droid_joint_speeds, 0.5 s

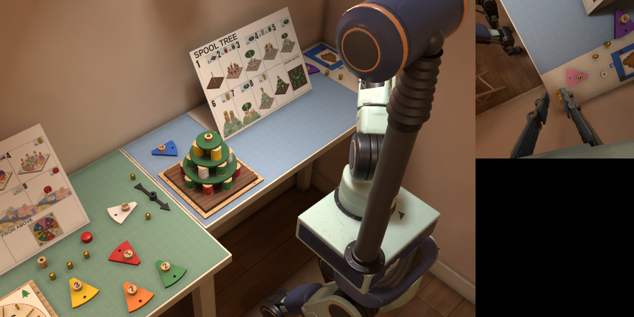R joints 45 58 -31 53 26 76 30, 375 -553 135, -1 2 -100, 99 -17 -1, 30. Torso joints 333. Base. Camera -401 780 1125, 54 -46 -70, -65 -76 0

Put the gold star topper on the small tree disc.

[0.18, 0.26, 0.03, -0.47, 0.02, 0.18, 0.06, 0.79, 0.000, 0.000, 0.000, 0.000]
